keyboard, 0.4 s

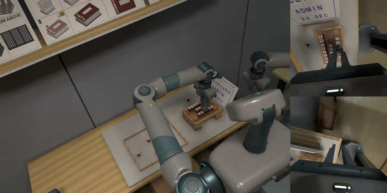R 423 1008 930, 0 100 -1, 55 -1 -83, 28. L 163 1016 914, -1 100 -1, 48 0 -88, 15. Base. Camera 1968, -12 69 72, 99 17 0

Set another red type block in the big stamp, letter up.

L> f4 s1 x6
